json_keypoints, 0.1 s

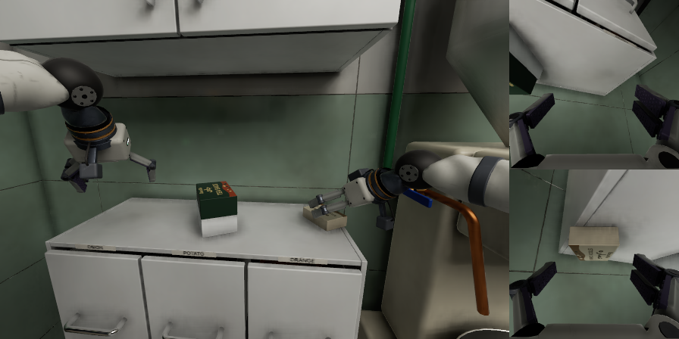R 648 -144 1037, 70 41 -59, -50 86 0, 115. L 527 352 1123, 58 26 -78, -41 91 0, 120. Camera 114 9 1249, 97 10 -22, 10 -100 0
{"right": {"points": [564.6, -192.3, 1107.1, 682.4, -202.1, 1036.5, 614.5, -85.1, 1036.5]}, "left": {"points": [458.2, 320.7, 1216.1, 498.4, 415.7, 1123.0, 556.1, 288.2, 1123.0]}}

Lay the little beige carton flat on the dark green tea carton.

{"right": {"points": [569.5, -189.0, 1085.2, 685.8, -191.5, 1017.5, 624.2, -86.3, 1017.5]}, "left": {"points": [458.1, 320.7, 1216.3, 498.3, 415.6, 1123.2, 556.0, 288.2, 1123.3]}}
